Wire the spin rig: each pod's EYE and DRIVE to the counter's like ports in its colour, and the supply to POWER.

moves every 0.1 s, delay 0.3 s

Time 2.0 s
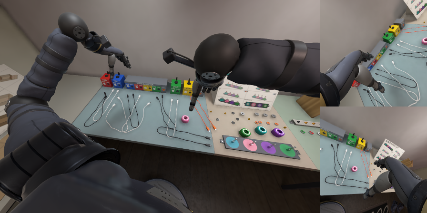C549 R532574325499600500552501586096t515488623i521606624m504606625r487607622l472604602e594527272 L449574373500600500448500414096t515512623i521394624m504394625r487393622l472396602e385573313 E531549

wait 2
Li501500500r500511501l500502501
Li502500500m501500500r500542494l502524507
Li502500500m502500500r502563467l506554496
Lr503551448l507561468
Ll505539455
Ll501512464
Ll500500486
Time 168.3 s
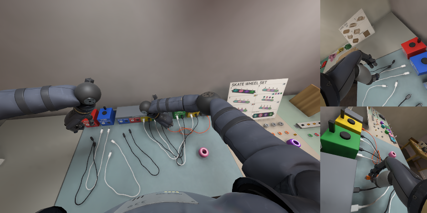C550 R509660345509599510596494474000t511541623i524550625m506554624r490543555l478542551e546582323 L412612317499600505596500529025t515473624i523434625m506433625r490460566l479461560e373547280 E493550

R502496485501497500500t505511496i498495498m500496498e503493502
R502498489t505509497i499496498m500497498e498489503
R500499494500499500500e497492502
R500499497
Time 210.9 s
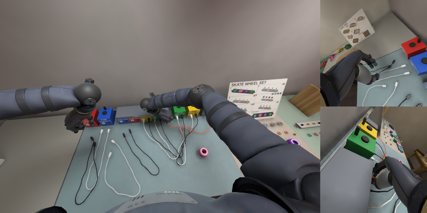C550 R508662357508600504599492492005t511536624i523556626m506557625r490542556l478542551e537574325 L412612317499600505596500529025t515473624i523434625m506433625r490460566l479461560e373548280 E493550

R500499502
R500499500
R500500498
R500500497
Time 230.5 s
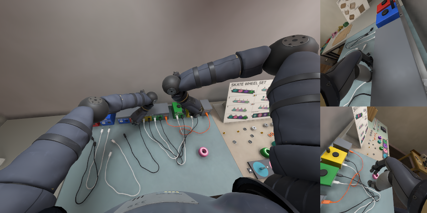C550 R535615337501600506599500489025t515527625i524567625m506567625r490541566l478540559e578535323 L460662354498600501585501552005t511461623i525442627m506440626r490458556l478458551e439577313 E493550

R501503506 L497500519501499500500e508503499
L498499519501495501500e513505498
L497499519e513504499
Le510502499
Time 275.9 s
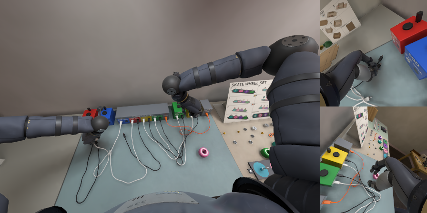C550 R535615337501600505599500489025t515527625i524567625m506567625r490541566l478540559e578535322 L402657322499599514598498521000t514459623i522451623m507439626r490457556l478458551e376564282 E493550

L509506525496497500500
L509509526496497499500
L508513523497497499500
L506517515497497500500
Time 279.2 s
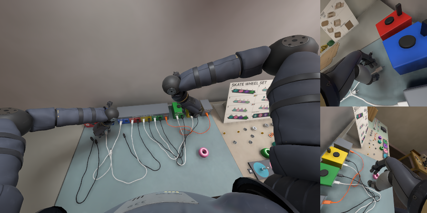C550 R535615337501600505599500489025t515527625i524567625m506567625r490541566l478540559e578535322 L407664334499600505596500526025t514473624i524433625m506433625r490460566l479461559e387570293 E493550

L500499500
hold
hold
hold
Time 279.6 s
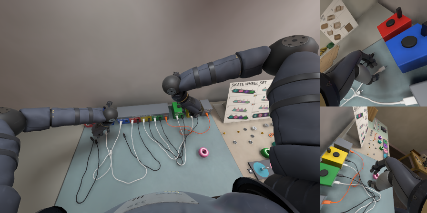C550 R535615337501600505599500489025t515527625i524567625m506567625r490541566l478540559e578535322 L408661333499600505598500522025t514473624i524433625m506433625r490460566l479461560e385568292 E493550

L497505501500494500500
L495509502500488500500
L496512502500489500500
L497513501500493500500
L498513500
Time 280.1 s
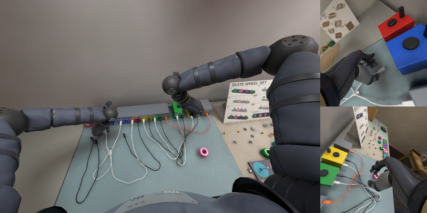C550 R535615337501600505599500489025t515527625i524567625m506567625r490541566l478540559e578535322 L407662333499600505597500526025t514473624i524433625m506433625r490460566l479461560e386569293 E493550

L500512500500499500500
L500508500
L500505500
L500503500
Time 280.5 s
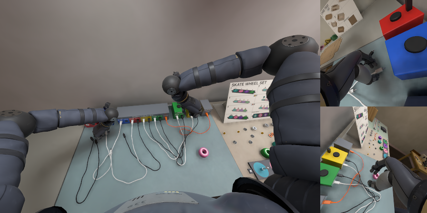C550 R535615337501600505599500489025t515527625i524567625m506567625r490541566l478540559e578535322 L406668333498600505593500537025t514473624i524433625m506433625r490460566l479461560e388573293 E493550

hold
Lt501500500
hold
Lt501496500i500505500m500503501
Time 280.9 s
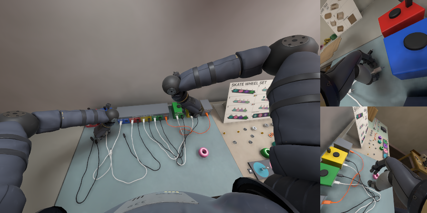C550 R535615337501600505599500489025t515527625i524567625m506567625r490541566l478540559e578535322 L406670334498600505593500537025t514473624i524433625m506433625r490460566l479461560e389574294 E493550

Lt500495500m500504500
L500501499t500495500i500506500m500505500
Lt500495500i500506500m500505500
Lt500496500i500506500m500504500
Lt500495500i500506500m500504500
Lt500497500i500503500m500504501
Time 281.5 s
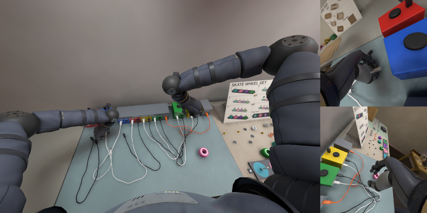C550 R535615337501600505599500489025t515527625i524567625m506567625r490541566l478540559e578535322 L406670334498600505593500537017t515469624i524438626m506437625r490460566l479461560e389574294 E493550

Lt500500499i499501499m500504500
L500501500t500500499m500505500
L500501500m500505500
Lm500502500
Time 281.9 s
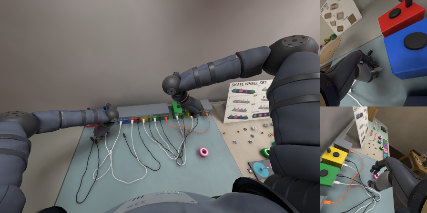C550 R535615337501600505599500489025t515527625i524567625m506567625r490541566l478540559e578535322 L406669334498600505593500537009t515467625i524443626m506442625r490460566l479461560e389574294 E493550

Lt500492498i500503499m500501499r500500499l500500499
Lt501485496i499506498m500503498r500500497l500500497
Lt501481494i499509497m500506497l501500497
Lm499507496r500500497
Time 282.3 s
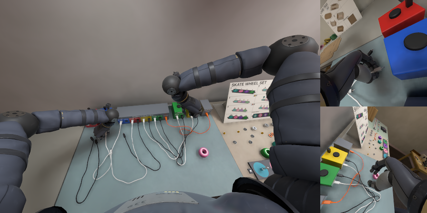C550 R535615337501600505599500489025t515527625i524567625m506567625r490541566l478540559e578535322 L406669334498600505593500537009t515468625i523443625m506446625r490460566l479461560e389574294 E493550

Li498509497r500500497l501499498
Lt502483494l501499498
Lm500507497r500500497l500500498
Lr500500497l500500498
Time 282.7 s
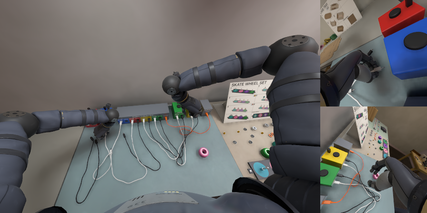C550 R535615337501600505599500489025t515527625i524567625m506567625r490541566l478540559e578535322 L406670334498600505593500537006t515465624i524444625m506446625r490460563l479461557e389574294 E493550

hold
L500500498r500499497l500499498
L502498492
L504496485
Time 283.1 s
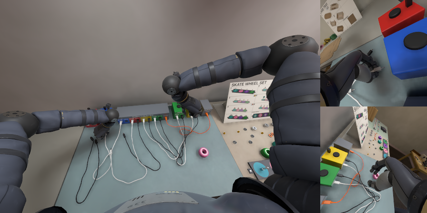C550 R535615337501600505599500489025t515527625i524567625m506567625r490541566l478540559e578535322 L406670334498600505593500537005t515465624i524444625m506446625r490460559l479460554e389574294 E493550

L505494482r499499499l500499499
L505491482t501488497i499507498m500505498e493493496
L504486487r499499499l500499499e493489497
L502483494r500499499
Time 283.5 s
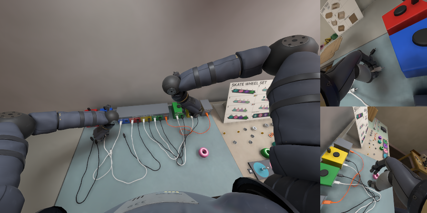C550 R535615337501600505599500489025t515527625i524567625m506567625r490541566l478540559e578535322 L407669329498600505593500537005t515465624i524444625m506446625r491459557l479459552e387574292 E493550

L501488498t502487496m499506498
hold
hold
hold
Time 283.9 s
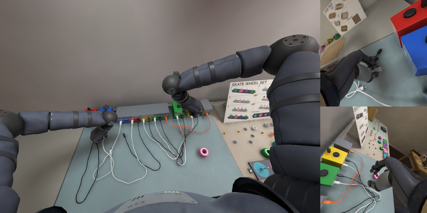C550 R535615337501600505599500489025t515527625i524567625m506567625r490541566l478540559e578535322 L408662325498600505593500537006t515466625i524444626m507446625r490458556l478458551e384569291 E493550

L499492499501501500500
L497484498502502500500
L491486495505505501500
L486492492506507501500
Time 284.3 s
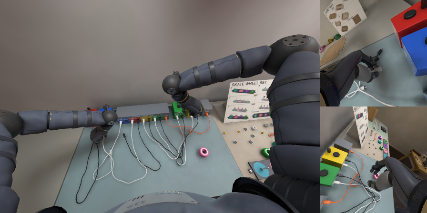C550 R535615337501600505599500489025t515527625i524567625m506567625r490541566l478540559e578535322 L408661324498600505593500537006t515466625i524444626m506446626r490458556l478458551e384569291 E493550

L487497492505506500500
L491500494503504500500
L495501497502502501500
hold
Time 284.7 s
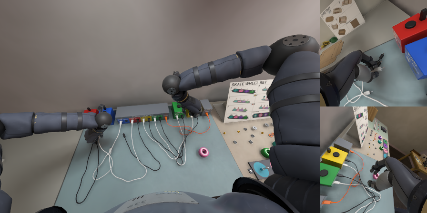C550 R535615337501600505599500489025t515527625i524567625m506567625r490541566l478540559e578535322 L404656322498599512596498529006t515466625i524444626m506446626r490458556l478458551e378565286 E493550

hold
hold
L499500499
hold
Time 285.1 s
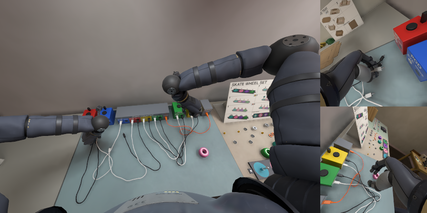C550 R535615337501600505599500489025t515527625i524567625m506567625r490541566l478540559e578535322 L402656321498599515596498527006t515466625i524444626m506446626r490458556l478458551e376564283 E493550

L500500500
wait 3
L499503509502500500500
L498506518503500500500
L498507520503500500500
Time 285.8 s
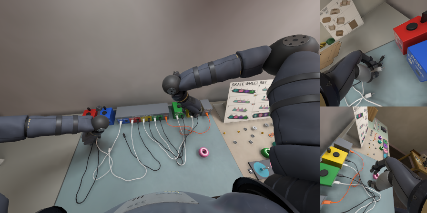C550 R535615337501600505599500489025t515527625i524567625m506567625r490541566l478540559e578535322 L402656321498599515596498527006t515466625i524444626m506446626r490458556l478458551e376564283 E493550

L498506519503500500500
L497507522504500501500
L497508525505500501500
L498506522504500500500
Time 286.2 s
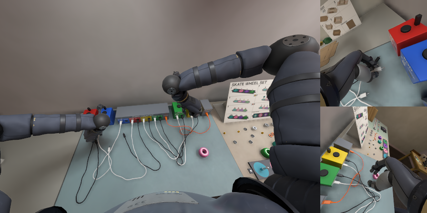C550 R535615337501600505599500489025t515527625i524567625m506567625r490541566l478540559e578535322 L401659327498598518596497527006t515466625i524444626m506446626r490458556l478458551e378566285 E493550

L499503517
L499501512t501485495i498508497m500507496r500499500
L499500508
L499499506m500507497
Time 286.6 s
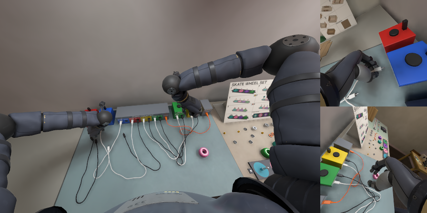C550 R535615337501600505599500489025t515527625i524567625m506567625r490541566l478540559e578535322 L400662338497597524596496527006t515466625i524444626m506446626r490458556l478458551e381568288 E493550

L499499505t502486496m499506498
L500500504
L500500504t502485495
Lt502483494i498509497m500508496
